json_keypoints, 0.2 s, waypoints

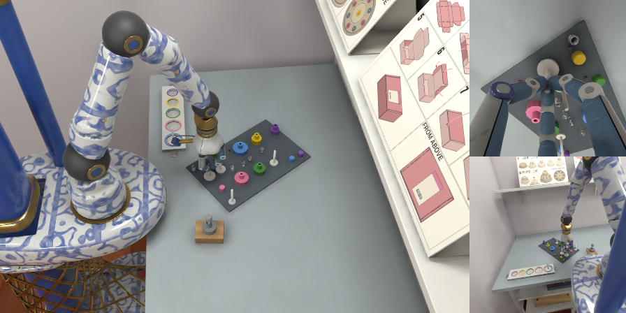R 361 140 66, 0 0 -100, 50 87 0, 3, tips 0 -10 146, 8 4 146, -8 5 146. Base. Camera 337 -819 1220, 7 65 -76, 99 -10 0
{"arm": {"points": [361.3, 140.1, 185.6, 355.8, 129.7, 65.6, 367.2, 149.7, 65.5], "thumb": [0.0, -9.8, 145.8], "index": [8.1, 4.4, 145.8], "middle": [-8.2, 4.5, 146.0]}, "base": [0.0, 0.0, 0.000]}

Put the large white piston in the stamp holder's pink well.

{"arm": {"points": [355.6, 152.9, 204.3, 350.8, 143.8, 84.4, 360.8, 161.1, 84.3], "thumb": [0.0, -5.5, 143.5], "index": [2.5, 1.5, 143.0], "middle": [-1.2, 0.5, 142.0]}}
